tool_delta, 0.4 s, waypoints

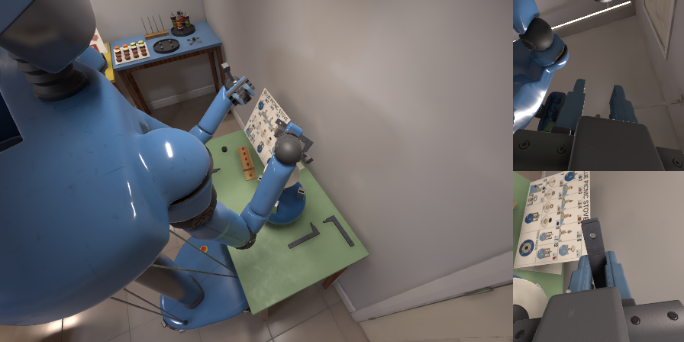R 92 602 629, 11 46 88, 53 -78 34, 20. L -56 469 648, 26 -41 -88, 77 -46 44, 33. Base. Camera 1046, -3 80 59, 100 4 0

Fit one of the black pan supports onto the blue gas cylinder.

R481484539499455467490 L419475508500495499500 B500500500
